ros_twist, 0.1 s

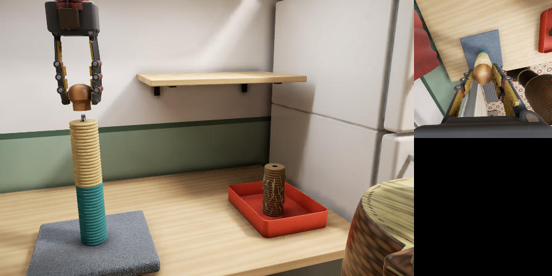R 548 489 365, -1 0 -100, -23 -97 0, 47. Camera -212 513 445, 90 -36 -24, -38 -93 0

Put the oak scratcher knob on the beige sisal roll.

twist: {linear: {x: 0.005, y: 0.001, z: -0.023}, angular: {x: 0.00, y: 0.00, z: 0.00}}
gripper: {position: 0.038}
